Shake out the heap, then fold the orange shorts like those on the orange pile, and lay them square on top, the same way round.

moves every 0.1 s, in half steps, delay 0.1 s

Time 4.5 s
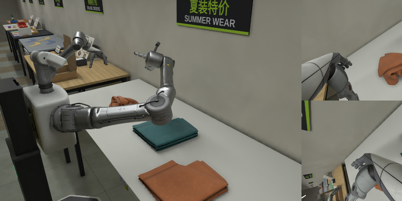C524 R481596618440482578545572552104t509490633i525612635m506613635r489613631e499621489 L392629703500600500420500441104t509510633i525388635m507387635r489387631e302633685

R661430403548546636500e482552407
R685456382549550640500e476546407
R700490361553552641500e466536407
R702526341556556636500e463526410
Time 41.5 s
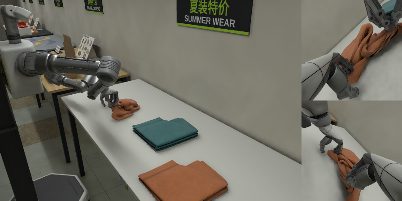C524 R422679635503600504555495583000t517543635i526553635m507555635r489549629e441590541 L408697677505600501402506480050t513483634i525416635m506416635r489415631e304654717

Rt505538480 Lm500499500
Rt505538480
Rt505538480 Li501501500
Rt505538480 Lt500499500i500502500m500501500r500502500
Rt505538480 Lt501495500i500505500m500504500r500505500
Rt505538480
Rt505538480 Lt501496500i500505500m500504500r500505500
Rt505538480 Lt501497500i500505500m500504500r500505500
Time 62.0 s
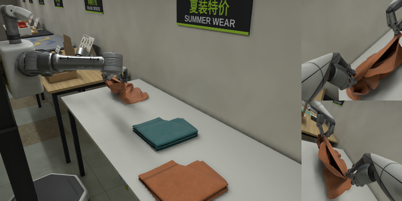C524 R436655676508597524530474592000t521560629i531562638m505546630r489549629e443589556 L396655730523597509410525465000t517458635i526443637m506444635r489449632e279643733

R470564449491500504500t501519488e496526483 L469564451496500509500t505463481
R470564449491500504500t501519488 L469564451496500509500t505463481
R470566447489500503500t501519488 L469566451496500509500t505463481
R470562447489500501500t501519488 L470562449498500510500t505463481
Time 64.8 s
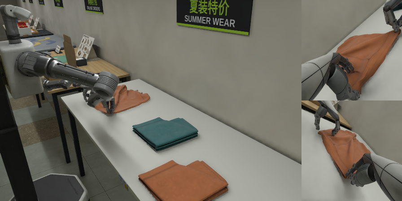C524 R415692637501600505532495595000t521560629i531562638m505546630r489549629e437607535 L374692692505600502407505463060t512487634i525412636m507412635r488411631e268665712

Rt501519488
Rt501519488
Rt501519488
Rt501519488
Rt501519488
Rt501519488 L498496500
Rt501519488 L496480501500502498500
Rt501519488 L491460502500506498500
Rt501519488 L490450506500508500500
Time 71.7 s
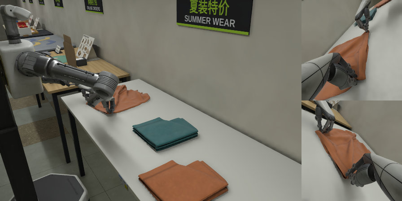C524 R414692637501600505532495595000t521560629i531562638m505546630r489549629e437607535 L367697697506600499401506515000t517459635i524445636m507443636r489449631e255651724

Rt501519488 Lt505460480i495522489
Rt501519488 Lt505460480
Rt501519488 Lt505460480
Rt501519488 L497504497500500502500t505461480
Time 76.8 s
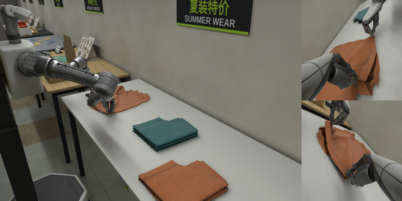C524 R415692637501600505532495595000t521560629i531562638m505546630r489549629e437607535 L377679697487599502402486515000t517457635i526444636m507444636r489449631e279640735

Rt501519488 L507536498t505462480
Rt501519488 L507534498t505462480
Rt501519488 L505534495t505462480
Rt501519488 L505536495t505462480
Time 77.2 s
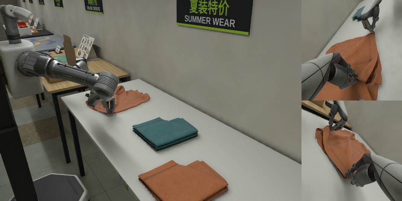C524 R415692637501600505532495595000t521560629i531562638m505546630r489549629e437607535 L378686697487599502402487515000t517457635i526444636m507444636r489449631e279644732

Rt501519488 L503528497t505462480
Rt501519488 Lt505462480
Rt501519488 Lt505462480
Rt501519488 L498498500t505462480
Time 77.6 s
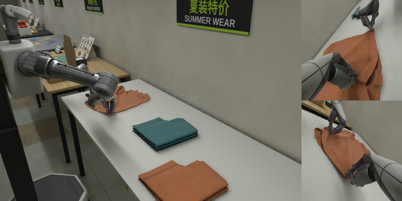C524 R414692637501600505532495595000t521560629i531562638m505546630r489549629e437607535 L379691696487599502402487515000t517457635i526444636m507444636r489449631e279646730

Rt501519488 Lt505462480
Rt501519488 Lt504468484i495518492m499508495r500496501
Rt501519488 Lt500491495i499496500m500493499r500488501
Rt501519488 Lt497516499i499479500m500480500r500477501
Rt501519488 Lt496525500i498475499m500477500r500476500
Rt501519488 Lt495528501i499480499m500481500r500485499
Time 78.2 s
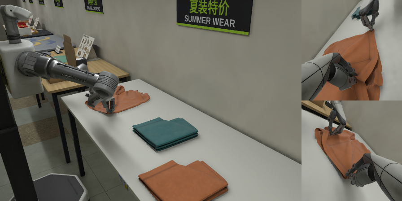C524 R415692637501600505532495595000t521560629i531562638m505546630r489549629e437607535 L379691697487599502402487515016t516463633i526432636m507430635r488431632e279646730

Rt501519488 Lt498513500i499490499m500491500r500490499
Rt501519488
Rt501519488 Li500499500
Rt501519488 Lt500499500
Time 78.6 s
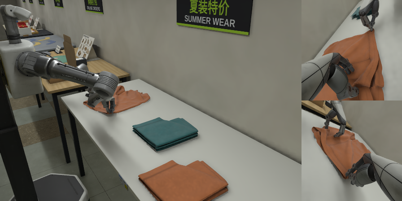C524 R415692637501600505532495595000t521560629i531562638m505546630r489549629e437607535 L379691696487599502402487515049t513482634i525417635m507417635r488417631e279646730

Rt501519488
Rt501519488
Rt501519488
Rt501519488
Rt501519488
Rt501519488
Rt501519488
Rt501519488 L496486499
Rt501519488 L494466500499500496500
Rt501519488 L491456502500500492500
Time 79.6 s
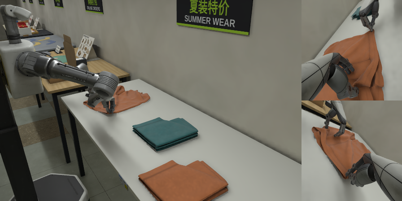C524 R415692637501600505532495595000t521560629i531562638m505546630r489549629e437607535 L379688697488599502402488515048t513481634i525417635m507417635r488417631e278645731

Rt501519488 L487456503500500492500
Rt501519488 L482462506498502491500
Rt501519488 L480468507498506491500
Rt501519488 L475474510498510493500
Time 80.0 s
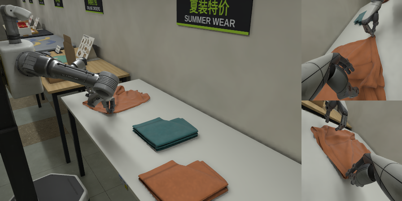C524 R414692637501600505532495595000t521560629i531562638m505546630r489549629e437607535 L376681698494600501401494516048t513481634i525417635m507417635r488417631e275643733

Rt501519488 L471476509498512493500
Rt501519488 L464480511498512491500
Rt501519488 L459482514498512491500
Rt501519488 L452486517496514491500
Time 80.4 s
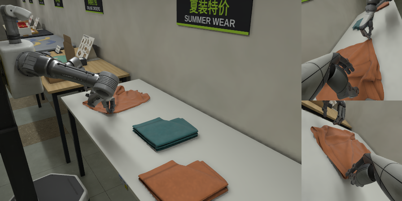C524 R415692637501600505532495595000t521560629i531562638m505546630r489549629e437607535 L370676700500600500403500524048t513481634i525417635m507417635r488417631e266638736

Rt501519488 L452488519496514491500
Rt501519488 L461492515498510493500
Rt501519488
Rt501519488
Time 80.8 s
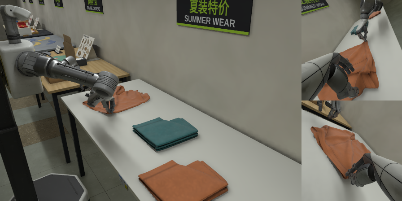C524 R414692637501600505532495595000t521560629i531562638m505546630r489549629e437607535 L362674703506600498405506532048t513481634i525417635m507417635r488417631e252630738

Rt501519488
Rt501519488
Rt501519488
Rt501519488 L495502497t500499500i500502500m500502500r500502500
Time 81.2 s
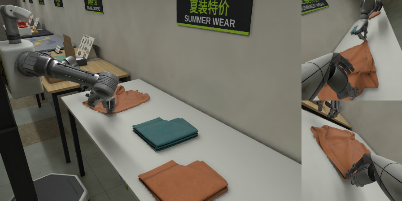C524 R414692637501600505532495595000t521560629i531562638m505546630r489549629e437607535 L362674703505600498405506532048t513481634i525417635m507417635r488417631e252630738

Rt501519488 L486514490500506500500t500495500i500503500
Rt501519488 L479524484500512500500t500499500i500501500r500501500
Rt501519488 L478530482500516500500
Rt501519488 L479532484500516500500
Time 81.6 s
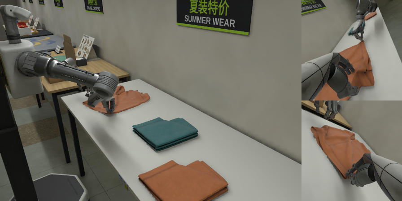C524 R414692637501600505532495595000t521560629i531562638m505546630r489549629e437607535 L359679701505600498408506539045t514479634i525419635m507419635r488418631e249630737

Rt501519488 L485534488500516500500
Rt501519488 L490534491500514500500
Rt501519488 L496534493500512500500
Rt501519488 L498536493500508500500
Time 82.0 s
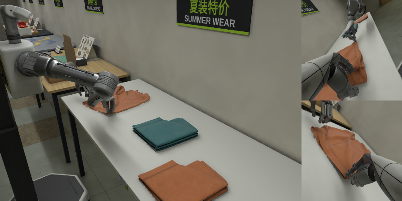C524 R414692637501600505532495595000t521560629i531562638m505546630r489549629e437607535 L357687699505600497413505548045t514480634i525418635m507419635r488418631e249630736

Rt501519488 L501538494500508500500
Rt501519488 L501538494500506500500
Rt501519488 L501538496500504500500
Rt501519488 L499534498
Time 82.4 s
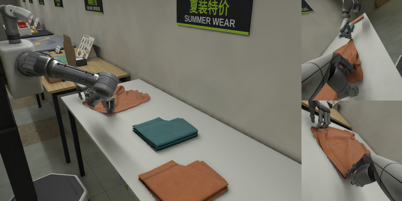C524 R414692637501600505532495595000t521560629i531562638m505546630r489549629e437607535 L357694698504600497415505552045t514480634i525418635m507419635r488418631e250633736

Rt501519488 L499520498
Rt501519488
Rt501519488
Rt501519488
Rt501519488 Lt500499500i500502500m500502500r500502500
Rt501519488 Lt501496500i500505500m500505500r500505500
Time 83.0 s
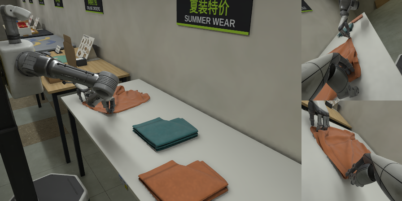C524 R414692637501600505532495595000t521560629i531562638m505546630r489549629e437607535 L357698698504600497415505552045t514480634i525418635m507419635r488418631e251635734

Rt501519488 Li500505500m500505500r500505500
Rt501519488 L498500500i500505500m500505500r500505500
Rt501519488 Lt501496500i500505500m500505500r500505500
Rt501519488 Li500505500m500505500r500505500
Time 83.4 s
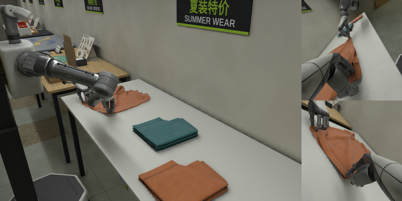C524 R414692637501600505532495595000t521560629i531562638m505546630r489549629e437607535 L357698698504600497415505552037t514477634i525424635m507425635r489424631e251635734

Rt501519488 Lt501496500i500505500m500505500r500505500
Rt501519488 Lt501496500i500505500m500505500r500505500
Rt501519488 Lt501496500i500505500m500505500r500505500
Rt501519488 Lt501496500i500506500m500505500r500505500
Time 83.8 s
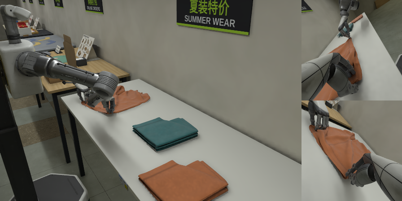C524 R414692637501600505532495595000t521560629i531562638m505546630r489549629e437607535 L357698698505600497415505552026t515473634i525431636m507431635r489431631e251635734

Rt501519488 Lt501496500i500506500m500505500r500505500
Rt501519488 Lt501496500i500506500m500505500r500505500
Rt501519488 Lt501496501i500506500m500505500r500505500
Rt501519488 Lt501496501i500506500m500505500r500506500
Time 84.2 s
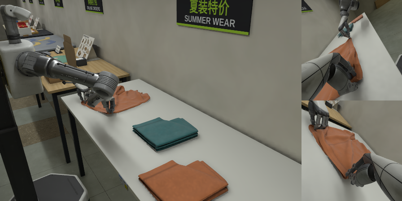C524 R414692637501600505532495595000t521560629i531562638m505546630r489549629e437607535 L357697698505600497415506552015t515469634i525437636m507437636r489437632e251635734

Rt501519488 Lt501495500i500507499m500506500r500506500
Rt501519488 Lt501492499i500508499m500506499r500506500
Rt501519488 Lt501492500i499507499m500506500r500506500
Rt501519488 Lt501494500i499505499m500506500r500505500
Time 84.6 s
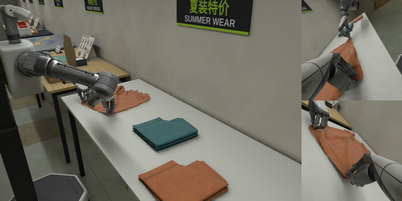C524 R414692637501600505532495595000t521560629i531562638m505546630r489549629e437607535 L357697698505600497415506552002t516462635i526445636m507444636r489445632e251635734

Rt501519488 Lt501493500
Rt501519488 Lt501494498m500502499
Rt501519488 Lt503479493i497511496m499506497
Rt501519488 Lt504466485i495518491m499511494
Rt501519488 Lt505459480i493522489m499513493
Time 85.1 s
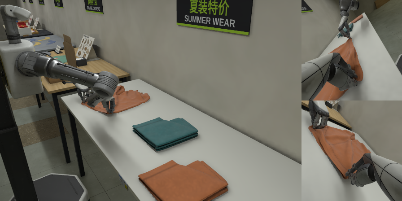C524 R414692637501600505532495595000t521560629i531562638m505546630r489549629e437607535 L357697698505600497415506552000t517461635i525447636m507446636r489448632e251635734

Rt501519488 Lt505460480
Rt501519488 Lt505460480i493522489
Rt501519488 Lt505460480
Rt501519488 Lt505460480
Rt501519488 Lt505460480
Rt501519488 Lt505460480
Rt501519488 Lt505460480
Rt501519488 Lt505460480
Rt501519488 Lt505460480
Rt501519488 Lt505460480
Rt501519488 Lt505460480
Rt501519488 Lt505460480
Rt501519488 Lt505460480
Rt501519488 Lt505460480
Rt501519488 Lt505460480
Rt501519488 Lt505460480
Rt501519488 Lt505460480
Rt501519488 Lt505460480
Rt501519488 Lt505460480
Rt501519488 Lt505460480
R498496500t501519488 L498496500t505460480
R498482500500498500500t501519488 L500478500500498500500t505460480
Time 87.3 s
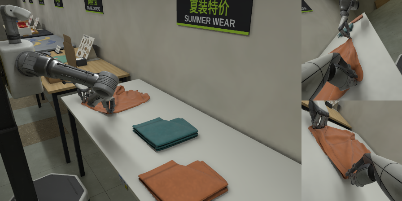C524 R414692637501600505532495595000t521560629i531562638m505546630r489549629e437607535 L357697698505600497415506552000t517460635i526447635m509446636r489449632e251635734

R498466501500496500500t501519488 L503460503500496500500t505460480
R500460502500494500500t501519488 L507452506500494500500t505460480
R501462502500494500500t501519488 L511450507500494500500t505460480
R501462504500494500500t501519488 L512452509500494498500t505460480
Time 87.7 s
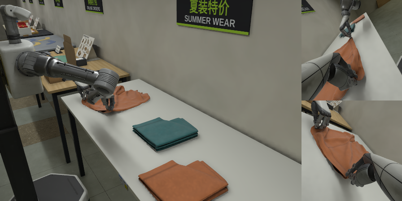C524 R415686637501600505530495595000t521560629i531562638m505546630r489549629e438603535 L358691699505600497414506550000t517460635i526447635m509446636r489449632e251632736

R503462505502496499500t501519488e505468503 L512454509500496498500t505460480
R505462505502496499500t501519488e505466503 L514456512500496498500t505460480
R506462508502496500500t501519488e505466505 L515456514499494498500t505460480
R510464509502494500500t501519488 L516456517498494500500t505460480
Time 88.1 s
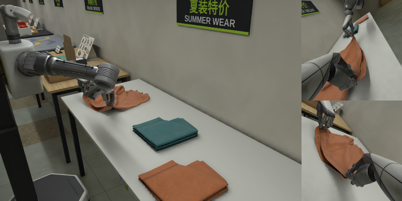C524 R415679639502600506526494596000t521560629i531562638m505546630r489549629e439596535 L361681701506600497412506547000t517460635i526447635m509446636r489449632e252628739

R512464509t501519488 L518456519500494500500t505460480
R514466512502496499500t501519488 L520458519500494498500t505460480
R515466514502496499500t501519488 L522458520499494498500t505460480m496513493
R517466515502496500500t501519488 L523460522499496498500t505460480
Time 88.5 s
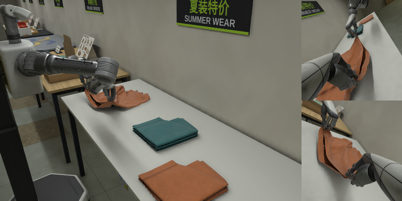C524 R418671642502600508522492597000t521560629i531562638m505546630r489549629e440588536 L366671706507600497410508542000t517460635i526447635m509446636r489449632e256623742

R517468513502496500500t501519488 L521464522500496498500t505460480
R511480507t501519488 L513478514t505460480
Rt501519488 L503492503500498500500t505460480
Rt501519488 Lt505460480
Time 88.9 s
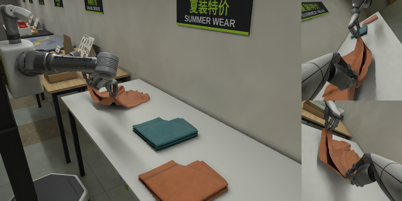C524 R422666644501600509520491597000t521560629i531562638m505546630r489549629e440584536 L370666710508600497409509540000t517460635i526447635m509446636r489449632e258620743

Rt501519488 Lt505460480
Rt501519488 Lt505460480
R498498500t501519488 L499498498t505460480
Rt501519488 Lt505460480
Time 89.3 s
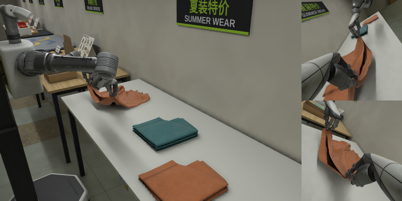C524 R421666644501600509520491597000t521560629i531562638m505546630r489549629e440584536 L370666710508600497409509540000t517460635i526447635m509446636r489449632e258621743

Rt501519488 Lt505460480
Rt501519488 Lt505460480
Rt501519488 Lt505460480
Rt501519488 L500498498t505460480
Rt501519488 Lt505460480
R507484506500498498500t501519488 L507484506t505460480
R519460515t501519488 L520460519500498500500t505460480
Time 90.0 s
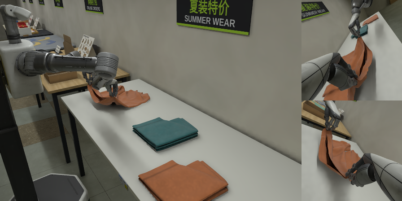C524 R421666644501600509520491597000t521560629i531562638m505546630r489549629e440584536 L370666710508600497409509540000t517460635i526447635m509446636r489449632e258621743

R527442523500498500500t501519488 L529444530500496500500t505460480
R531438524t501519488e500432525 L531440531t505460480
R529438524500498500500t501519488e498432524 L528438530500496500500t505460480
R529436524t501519488e496438524 L528436530t505460480
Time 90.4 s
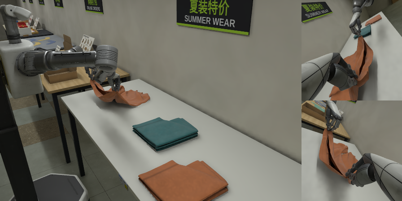C524 R427656649501600509519491598000t521560629i531562638m505546630r489549629e440574539 L376656715508600496408509538000t517460635i526447635m509446636r489449632e263615746

R528434521500498500500t501519488e493440519 L526436527500496498500t505460480
R526436519t501519488 L527438525t505460480
R524436519500498500500t501519488 L525438523500496500500t505460480
R522434518t501519488 L523434522t505460480
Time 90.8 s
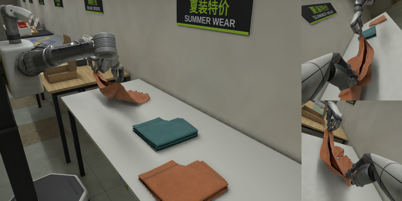C524 R433643654501600509518491598000t521560629i531562638m505546630r489549629e439561543 L382643721508600496407509536000t517460635i526447635m509446636r489449632e269609748

R520434518500498498500t501519488 L522434520502496500500t505460480
R519434515t501519488 L520434519t505460480
R517432513500498500500t501519488e478432523 L516434517500496498500t505460480
R515432512t501519488 L515432514t505460480
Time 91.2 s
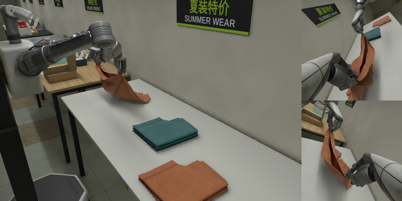C524 R438628658501600509516491598000t521560629i531562638m505546630r489549629e434545546 L387628727508600497406509534000t517460635i526447635m509445636r489449632e276600750

R514432512498498500500t501519488 L513432514500496500500t505460480
R512432509500498498500t501519488 L512432511t505460480
R511432507500498498500t501519488 L510434511500498498500t505460480
R511432505500498498500t501519488 L508432508500498498500t505460480
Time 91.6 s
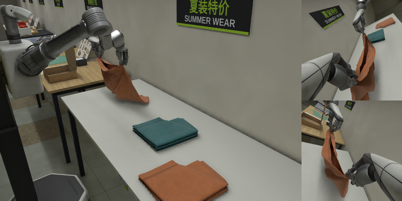C524 R441615661501600509515491598000t521560629i531562638m505546630r489549629e430536548 L390616730508600497406509532000t517460635i526447635m509445636r489449632e280595751

R509430506t501519488 L508430508500496498500t505460480
R509430506502498500500t501519488e488478507 L508430508t505460480
R509430506t501519488 L508430508500498498500t505460480
R511430507t501519488 L508428508500496498500t505460480
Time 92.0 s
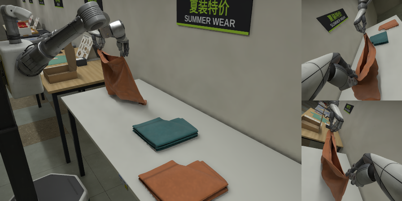C524 R444599663501599511513489599000t521560629i531562638m505546630r489549629e426529548 L393600732510599497405510530000t517460635i526447635m509445636r489449632e285587751

R509430506500498498500t501519488 L508428508t505460480
R509428504502498499500t501519488 L506428508500498498500t505460480
R507428504t501519488e496490509 L507428506500498498500t505460480
R505428503t501519488e493488511 L505426505500496498500t505460480
